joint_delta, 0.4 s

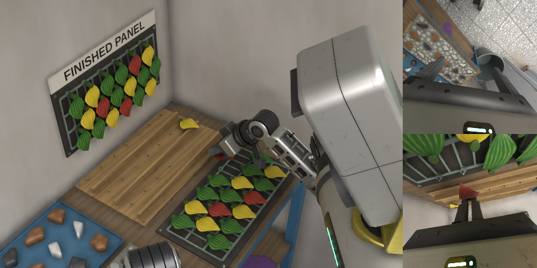R joints -22 11 56 128 30 -79 0, 265 -540 71, 55 -38 -74, 60 80 2, 9. L joints 109 37 -85 108 109 -101 73, 385 123 299, 0 0 -100, 0 100 0, 110. Torso joints 473. Base. Camera 337 470 1042, -3 -74 -67, -100 4 -1

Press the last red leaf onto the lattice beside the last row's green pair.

R467448500503505550473499 L500500500500500500500500 B500500500
